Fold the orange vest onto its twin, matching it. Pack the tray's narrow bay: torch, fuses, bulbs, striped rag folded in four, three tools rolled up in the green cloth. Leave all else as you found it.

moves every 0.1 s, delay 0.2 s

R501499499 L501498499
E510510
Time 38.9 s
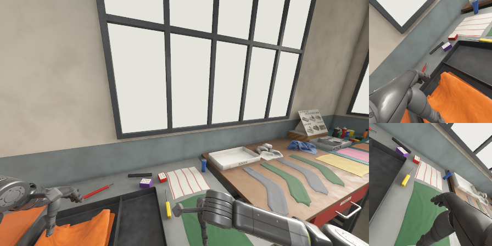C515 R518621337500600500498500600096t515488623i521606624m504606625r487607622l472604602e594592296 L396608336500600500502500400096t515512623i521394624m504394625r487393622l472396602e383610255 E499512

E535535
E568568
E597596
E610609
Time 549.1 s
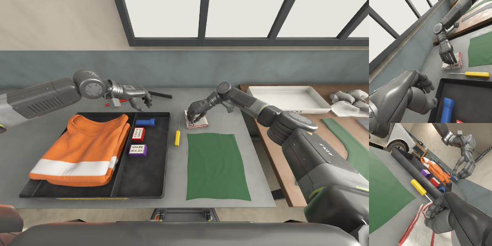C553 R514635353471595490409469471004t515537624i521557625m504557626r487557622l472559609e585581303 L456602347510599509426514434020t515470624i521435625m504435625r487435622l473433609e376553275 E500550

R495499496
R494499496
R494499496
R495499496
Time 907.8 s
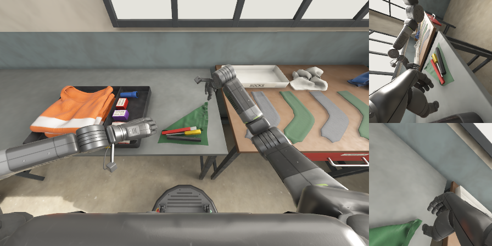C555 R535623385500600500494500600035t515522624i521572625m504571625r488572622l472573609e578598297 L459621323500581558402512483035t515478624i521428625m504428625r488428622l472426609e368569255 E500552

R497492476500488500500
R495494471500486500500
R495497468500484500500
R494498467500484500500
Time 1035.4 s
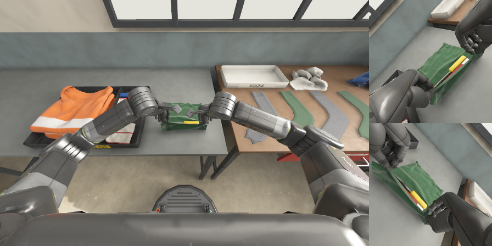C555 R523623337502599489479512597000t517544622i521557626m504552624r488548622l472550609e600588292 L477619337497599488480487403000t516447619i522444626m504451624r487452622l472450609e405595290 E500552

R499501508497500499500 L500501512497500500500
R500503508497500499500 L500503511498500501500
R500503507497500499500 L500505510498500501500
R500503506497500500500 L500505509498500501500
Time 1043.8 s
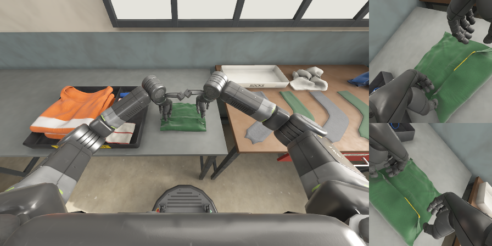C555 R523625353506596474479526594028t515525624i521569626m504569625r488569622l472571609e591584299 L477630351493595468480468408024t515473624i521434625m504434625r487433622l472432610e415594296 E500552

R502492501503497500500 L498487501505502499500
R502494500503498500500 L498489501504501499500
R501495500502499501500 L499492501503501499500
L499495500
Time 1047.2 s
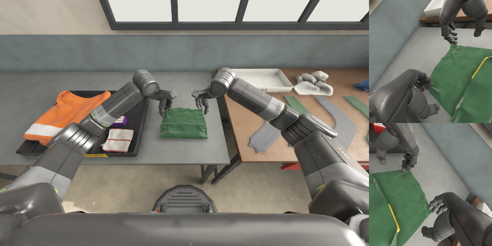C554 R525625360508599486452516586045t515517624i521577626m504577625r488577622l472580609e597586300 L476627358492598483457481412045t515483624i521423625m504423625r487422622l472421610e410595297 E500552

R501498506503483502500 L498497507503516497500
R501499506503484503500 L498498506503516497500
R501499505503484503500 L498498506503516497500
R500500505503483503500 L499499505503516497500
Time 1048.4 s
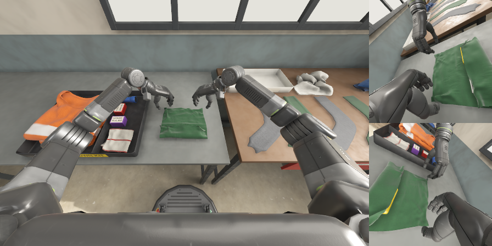C554 R525627367501600500407501535045t515517624i521577626m504577625r488577622l472580609e594587300 L475628367499600499409499459045t515483624i521423625m504423625r487422622l472421610e410593297 E500552

R500508503501483502500 L499506504501516497500
R501510502501485502500 L499509503501514498500
R500511502501487502500 L500510502501511498500
R501511501500490501500 L500510501500508499500
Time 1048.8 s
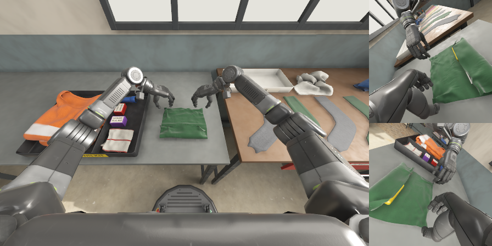C554 R525630369497600500401497516045t515517624i521577626m504577625r488577622l472580609e590588302 L475630369503600500403503477045t515483624i521423625m504423625r487422622l472421610e413593299 E500552

R500508500500493501500 L500507500500506499500
R500504499 L500504500
hold
L500499499
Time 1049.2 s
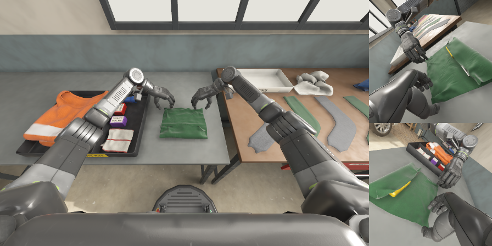C555 R526632366494600500400494501045t515517624i521577626m504577625r488577622l472580609e586586300 L475632366506600500401506491045t515483624i521423625m504423625r487422622l472421610e417590297 E500552

hold
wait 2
R500501500 L500501499
R500502499 L500503499
R499505499500500499500 L500505499
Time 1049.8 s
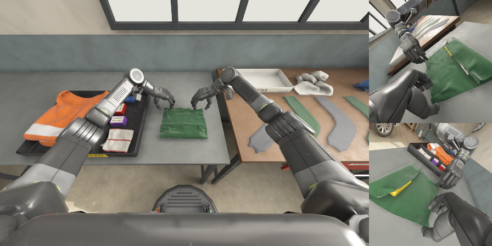C555 R526632366494600500400494500045t515517624i521577626m504577625r488577622l472580609e586586300 L475632366506600500401506491045t515483624i521423625m504423625r487422622l472421610e418590297 E500552

R499507499 L501506499500501501500
R499508499 L501507498
R499507499 L501507498
R499505499 L500506499
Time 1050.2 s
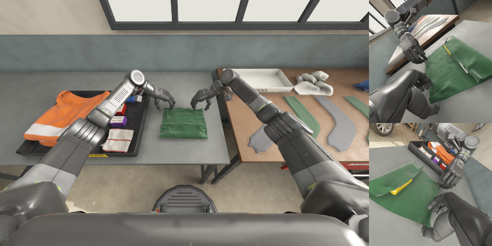C554 R525637370495600500400495500045t515517624i521577626m504577625r488577622l472580609e585589304 L475637370505600500400505491045t515483624i521423625m504423625r487422622l472421610e418594300 E500552

R499504498500499500500 L500504499
hold
L500500499
hold
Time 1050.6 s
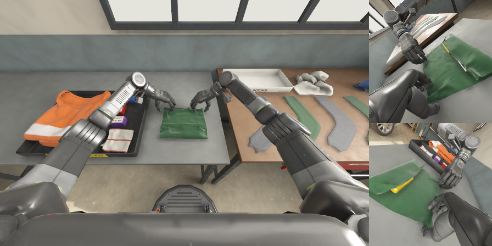C555 R525637366495600500400495500045t515517624i521577626m504577625r488577622l472580609e584588300 L475637366505600500400505492045t515483624i521423625m504423625r487422622l472421610e419592297 E500552

hold
R500500499 L500499499
R500502500 L500501499
R500503499 L500503499
R500503499 L501504499
R500504499 L501503499
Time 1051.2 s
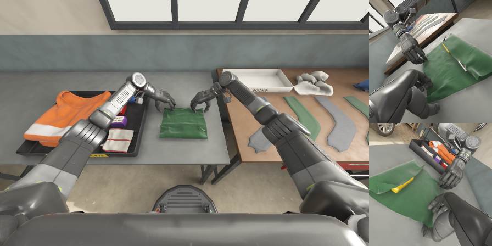C554 R524641370495600500400495499045t515517624i521577626m504577625r488577622l472580609e583591304 L475640370505600500400505492045t515483624i521423625m504423625r487422622l472421610e419595300 E500552

L501504499
hold
Rt501501500 L500504499t500499500
hold
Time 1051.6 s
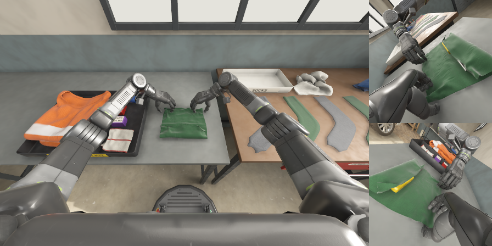C554 R524641370495600500400495499046t515516624i521577626m504577625r488577622l472580609e583591304 L475641370504600501400505491046t515484624i521423625m504423625r487422622l472421610e419595301 E500552

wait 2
Rt500501500
hold
Lt499498500
hold
Rt500503500i500496499m500497500r500497500l500497500 Lt499497500i500503500m500503500r500503500l500501500
Rt500508500i500494499m500492500r500495500l500491500 Lt500492500i500509500m500509500r500509500l500507500
R499503498t500511500m500495500r500495500l500494500 L501503499t500496500i500502500m500501500r500506500
Ri500496500m500495500r500494500l501495500 Lt501479496i499508498m500504498r500505500l501506500
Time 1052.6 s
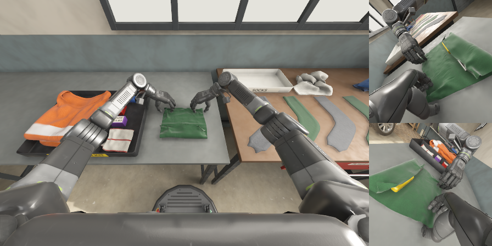C554 R524641370496600500400496499043t515516624i521574625m504575625r488575622l472578609e583591305 L475641370504600500400504491044t515484624i521425625m504425625r487424622l472421610e419595301 E500552

R498503498t500505500i500497500m500496500r500494500l501496500 L502503499t503463488i499517495m500508497r500503500l501504500
R498503499t500505500i500497501 Lt505456480i499523492m500513496
R498503498t500501500i500501500m499500500r500497500l500496500 L502500499t504470485i500518494m500512497r500505500l500505500
R498503498t501520495i499492498m500496499r500496500l500496500 L501500499t502482492m500508499r500506500l500506500
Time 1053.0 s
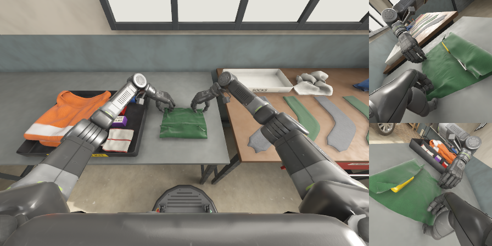C554 R524641370496600500400496499031t515523625i521569625m504568625r488569622l473571609e583591305 L475642370504600500400504492015t516463620i520436623m504431624r487431622l473429610e419595301 E500552

R498503498t503535487i499483495m500491497r500496500l500496500 L501501499t501490497i500514496r500506500l500506500
R498502498t504537484i499481494m501489496 L501502499t500496500i499513497m500502501r500505500l500506499
R499500499t502518492i500489497m500493498r500497500l500497500 L501503498t499502502i499510498m500500501r500505500l500505500
R499499499t501505499i500493498m500497500r500496500l500496500 Lt498506504i499507499m500499502r500504500l500504500
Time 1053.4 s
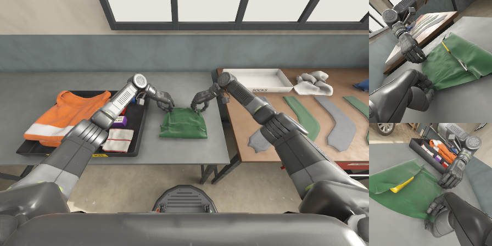C554 R523641370496600500400496499005t516541620i521560623m504563624r488564622l473566609e582591304 L475642370505600500400505492000t518449616i521438624m504442622r487437622l473435610e420595301 E500552

Rt500498502i500496499m500499501r500496500l500496500 Lt498508504i500506499r500503500l500503500
Rt500495503i500497500m500500501r500496500l500496500 Lt498509504i500504499r500502500
Rt499493504i500498500m500500501 Li500502500r500502500l500502500
Rt499493503r500497500l500498500 Lt500505502i500500501
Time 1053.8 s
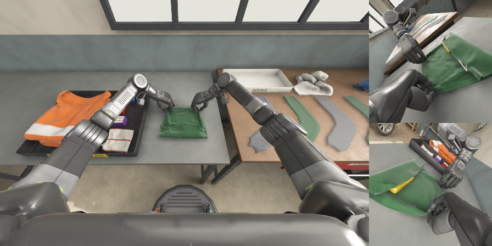C554 R523641370495600500400495499000t516548618i521560624m504558623r488559622l472561609e582591304 L476642370505600501401505492000t516456620i521441624m504442624r487443622l472441609e420596301 E500552

Rt499494502i500500501l500498500 Lt500505502i500499501m500498501
Ri500501501 Lr500501500
Rt500495502m500501501 L499504499m500499501
Rr500499500l500499500 Lt499505502
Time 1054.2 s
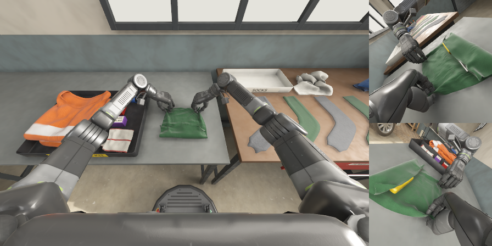C554 R523641370495600500400495499003t515540622i521558624m504558624r488556622l472558609e582591304 L476642370505600501401505492003t516460622i521443624m504441624r487444622l472443609e420596301 E500552

Rt501504499i500497499m500498500 Lt500497499i500502499m500501500
Rt502519492i499489496m500494498 L499503498t502483493i499510496m500505498l500501500
Rt505533482i499481492m500489496l500499500 L499502498t504469483i499518492m500510496r500501500
Rt505535478i499480490m501489495r500499500 L499500498t505465479i499521491m501510496
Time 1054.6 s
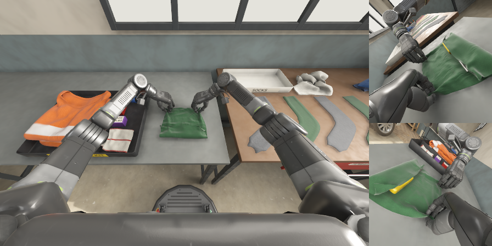C554 R523641370495600500400495499000t516542622i521556624m504556624r488555622l472557609e582591304 L476642370505600501400505492000t516458622i521444624m504443624r487445622l472443609e420596301 E500552

Ri499479490r500498500l500499500 Lt505465478i499522490l500501500
Rt505532479i498478490m501491496l500498500 Li498523489m501507497r500502500l500502500
Rt506533479m500490496r500498500 L500501499t506465478i499525489m500508497l500502500
hold
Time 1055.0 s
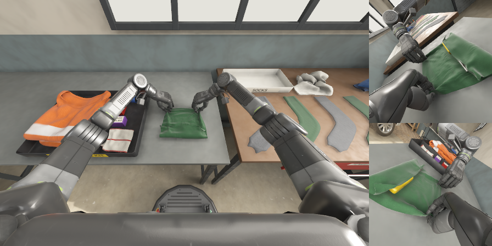C554 R523641370495600500400495499000t515546621i520557624m505553623r488553622l472555609e582591304 L476641370505600500400505491000t516456622i521442625m505447623r487446622l472444609e420596300 E500552

Ri498477489r500498500l500499500 Lm500509496r500502500l500502500
Rt506533479i498476489m501489495l500498500 L500501499t505464477i498526488
Lm501509496r500502500l500502500
Li498527487
Rt506534478i498475488m501488494r500499500
Lm500510495
Lt505463476
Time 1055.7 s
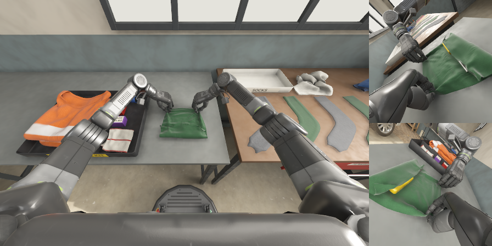C554 R523641370495600500400495499000t515546621i521557625m504553624r488551622l472552609e582591304 L476641370505600500400505492000t516456622i522443626m505448624r487450622l472448609e420595301 E500552

Rl501499500 Lr500501500
Ll500501500
R501499498501500499500 L499499498501500501500
R501496498 L499496498
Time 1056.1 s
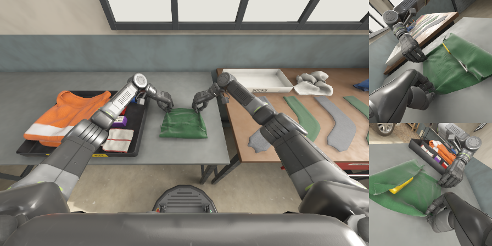C554 R523641370495600500400495499000t516546621i522556625m506553625r488550622l473551609e582591304 L476641370505600500400505492000t516456622i522443626m503449623r487451622l472448609e420595301 E500552

R501492497502501498500 L500492497502500502500
R501487497503501497500 L500488496503499503500
R501484495505500497500 L500484494504499504500
R501482493506500497500 L499482492505500503500
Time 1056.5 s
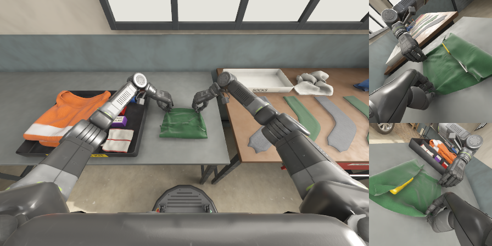C555 R524636365498600502400498500000t516546621i522556625m506553625r488550622l473551609e585588299 L477636366503600503400503492000t516455622i522442626m503449623r487451622l472449609e418592296 E500552

R501481492506500498500 L500480492505500502500
R500481491505500499500 L499481491505500501500
R500481490505500500500 L500481490506500500500
R500482489505500500500 L499482489506500500500
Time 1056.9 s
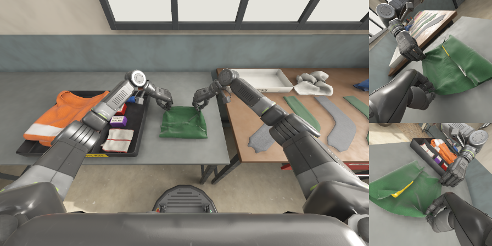C554 R523633367500600509400500500000t516546621i522557625m506553625r488550622l473551609e589590302 L476633367500600509400500491000t516455622i522442626m503449623r487451622l472449609e414595298 E500552

R500483487506500500500 L500483487506500500500
R501483487506500500500 L500483487506500500500
R500484486506500501500 L500484486506500500500
R500484486506500500500 L500484485506500500500
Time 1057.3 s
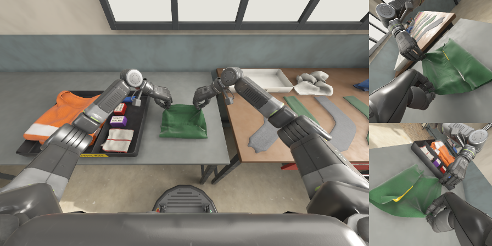C554 R523625362501598518400501500000t516546621i522557625m506553625r488550622l473551609e596589299 L476625363499598518400501491000t516455622i522442626m503449623r487451622l472449609e407594294 E500552

R500485484506500500500 L500486485506500500500
R500485484507500500500 L500486484506500500500i497528487
R501487483507500500500 L500487483507500500500
R501488482507500500500 L500487482507500500500
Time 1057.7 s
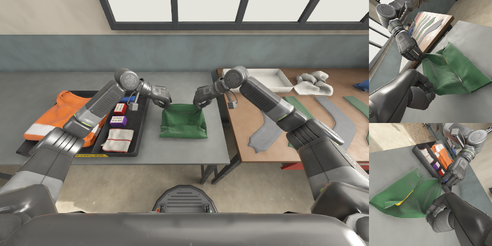C554 R523620358500597525400500500000t516546621i522557625m506553625r488550622l473551609e600588296 L476620358499597526400502491000t516455622i522442626m503449623r487451622l472449609e403595292 E500552

R500489481507500500500 L500489481507500500500
R500490481507500500500e514497490 L500490481507500500500t505463476
R500492480507500500500e514497489 L500493480507500500500
R500494479507500500500 L500494480507500500500
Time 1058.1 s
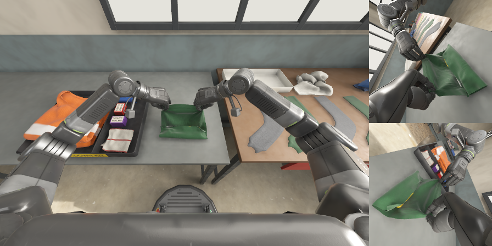C554 R523615351500593536400500500000t516546621i522557625m506553625r488550622l473551609e607588291 L476615351499593536400503491000t516455622i522443626m503449623r487451622l472449609e397595286 E500552

R500495479507500500500 L500495479508500500500
R500496479508500500500 L500495479508500500500
R500496481507500500500 L499497481507500500500
R500498483505500500500 L499498484505500500500
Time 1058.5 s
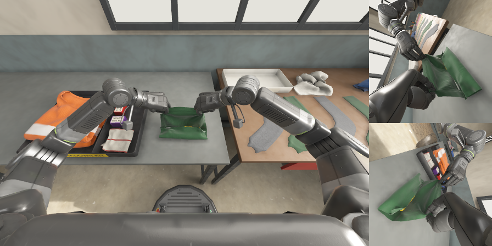C554 R523613344500590544400500500000t516546621i522557625m506553625r488550622l473551609e611588288 L476613344499589545400503492000t516455622i522442626m503449623r487451622l472449609e393596282 E500552

R500498488504500500500 L500499487504500500500
R500499491503500500500 L500499490503500500500
R500499494 L500499494
hold
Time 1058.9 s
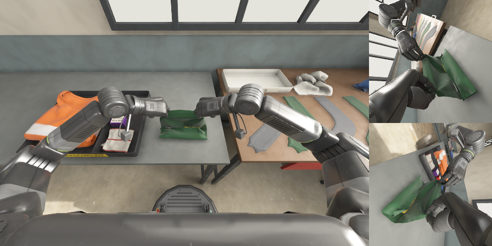C554 R523613339500586551400500500000t516546621i522557625m506553625r488550622l473551609e614589284 L476613339500586551400504492000t516455622i522442626m503449623r487451622l472449609e390596277 E500552

hold
hold
hold
hold
hold
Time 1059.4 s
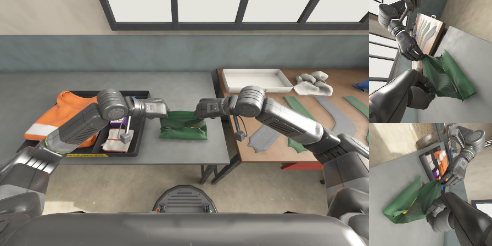C554 R523613338500586551400500500000t516546621i522557625m506553625r488550622l473551609e615589283 L476613338500586552400504492000t516455622i522442626m503449623r487451622l472449609e389596276 E500552

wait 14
R500499497501500500500 L500499497501500500500
R500500495502500500500 L500499495
R501500492503500500500 L500500492502500500500
R501500490503500500500 L500500490503500500500
R501501487504500500500 L500501487504500500500
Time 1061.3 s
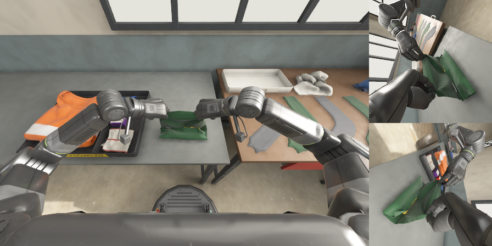C554 R523613337500585553400500500000t516546621i522557625m506553625r488550622l473551609e615589282 L476613337500585553400504492000t516455622i522442626m503449623r487451622l472449609e389597275 E500552

R500503485505500500500 L500502485505500500500
R500504484505500500500 L500504485505500500500
R500504484505500500500 L500504485505500500500
R501505485504500500500 L500505485504500500500
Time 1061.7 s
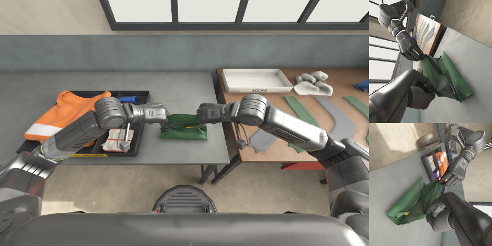C554 R523614333500582557400500500000t516546621i522557625m506553625r488550622l473551609e617590279 L476613333500582557400505492000t516455622i522442626m503449623r487451622l472449609e387597272 E500552

R500505485504500500500 L500505485504500500500
R500506486505500500500 L500506486504500500500
R500508486505500500500 L499508486505500500500
R500509487504500500500 L500509487505500500500
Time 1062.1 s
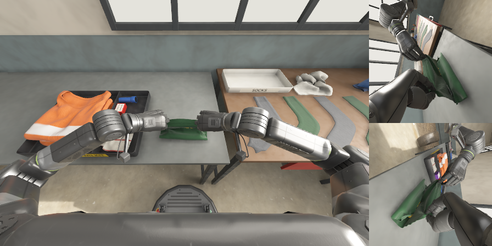C554 R523615327500579562400500500000t516546621i522557625m506553625r488550622l473551609e619592275 L476615327500579562400505493000t516455622i522442626m503449623r487451622l472449609e385599267 E500552

R500510488504500500500 L500510487504500500500
R500510489504500500500 L500510489504500500500
R500511490504500500500 L500511490504500500500
R500512490504500500500 L500512490504500500500
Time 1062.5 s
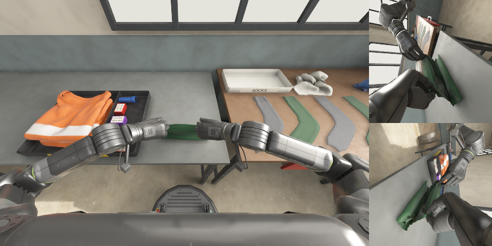C554 R523620322500574567400500500000t516546621i522557625m506553625r488550622l473551609e621596269 L476619322500574567400506493000t516455622i522442626m503449623r487451622l472449609e383601259 E500552

R501512490504500500500 L500512491503500500500
R501512491503500500500 L500512492503500501500
R500513492503500500500 L500512492504500500500
R500514494503500500500 L500513494504500500500
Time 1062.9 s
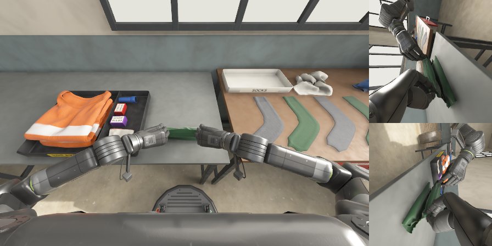C554 R523624318500571571400500500000t516546621i522557625m506553625r488550622l473551609e621598264 L476624319500571570400506494000t516455622i522442626m503449623r487451622l472449609e382602254 E500552

R500514495503500500500 L500515495503500500500
R500514498503500500500 L500515498503500500500
R500515500503500500500 L500515499503500500500
R500513500503500500500 L500513500
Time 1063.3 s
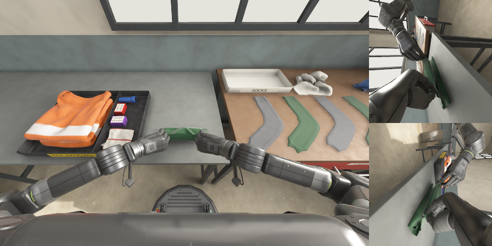C554 R523629316500568574400500500000t516546621i522557625m506553625r488550622l473551609e621601259 L476629316500568574400507494000t516455622i522442626m503449623r487451622l472449609e382604248 E500552

R500511500 L500511500502500500500
R500508501501500500500 L500508501
R500506502501500500500 L500506502
hold
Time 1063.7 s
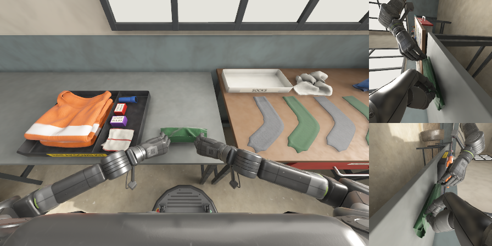C554 R523634316500565576400500500000t516546621i522557625m506553625r488550622l473551609e621603256 L476634316500565576400507494000t516455622i522442626m503449623r487451622l472449609e383606244 E500552

hold
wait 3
R501500501 L499500501
R501500502 L499500502
hold
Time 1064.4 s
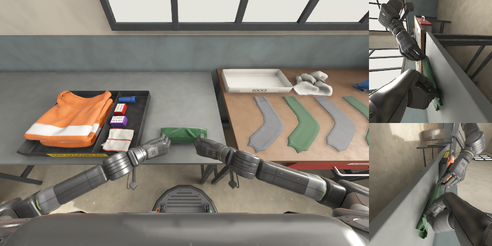C554 R523636316500564577400500500000t516546621i522557625m506553625r488550622l473551609e621604255 L476636316500565576400507494000t516455622i522442626m503449623r487451622l472449609e384607243 E500552

hold
hold
R500501501 L500501501
R500503501 L500502501
R500504501 L500504502501500501500
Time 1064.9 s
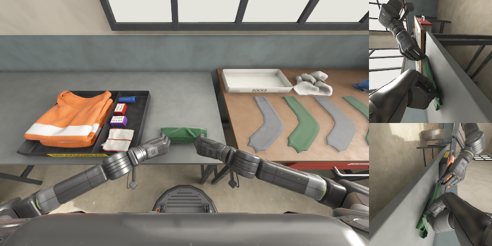C554 R524636317500564577400500500000t516546621i522557625m506553625r488550622l473551609e621604255 L476636317500565576400507494000t516455622i522442626m503449623r487451622l472449609e383607243 E500552

R500504502 L500504502
R500503502 L500504502
R500503502 L500503501
R500502501 L500502501
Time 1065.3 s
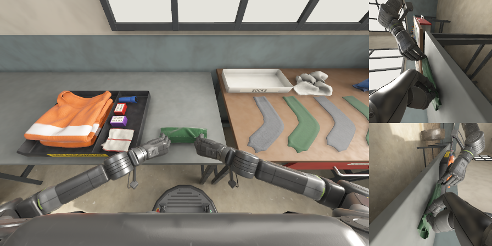C554 R523637317500564577400500500000t516546621i522557625m506553625r488550622l473551609e620604255 L476637317500564577400506494000t516455622i522442626m503449623r487451622l472449609e384607243 E500552

hold
hold
hold
Rt504530482i497478490m499490495r500501500l499502500
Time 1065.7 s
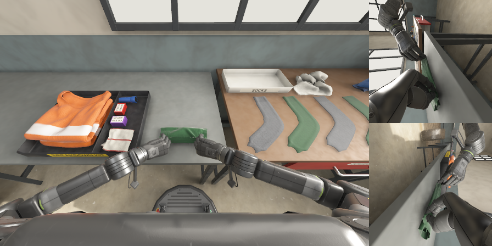C554 R523638317500564577400500500000t516546621i522557625m506553625r488550622l473551609e620604255 L476638317500564577400506494000t516455622i522442626m503449623r487451622l472449609e384608243 E500552

Rt501512493i498490495m499499498r499508500l499506500
Rt499490501i498504499m499509500r500511500l499513500
Rt499481503i499509500m499513501r500515500l500514500
Rt499478504i499510501m499512501r500510500
Rt499487503i500507501m500506501l501506500
Rt500497501i500502500m500501500
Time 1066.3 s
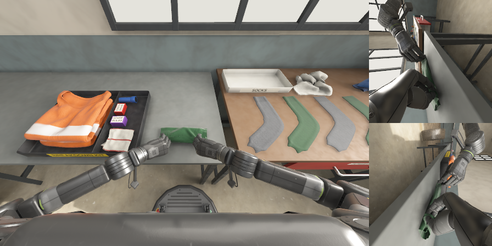C554 R523638317500564577400500500008t516538622i521561625m504561625r487561622l472563609e620604255 L476638317500564577400506494000t516455622i522442626m503449623r487451622l472449609e384608243 E500552

Rt500501500
Ri500499500
hold
hold
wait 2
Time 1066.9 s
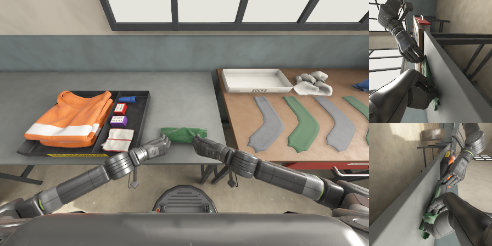C554 R523638317500564577400500500024t515527625i521566625m504567625r487566622l473569609e620604255 L476638317500564577400506494000t516455622i522442626m503449623r487451622l472449609e384608243 E500552

hold
R501500499
R502499497499500500500
R504498495498500500500
R505497495498500500500
R506497495497500500500
R507496494497500500500
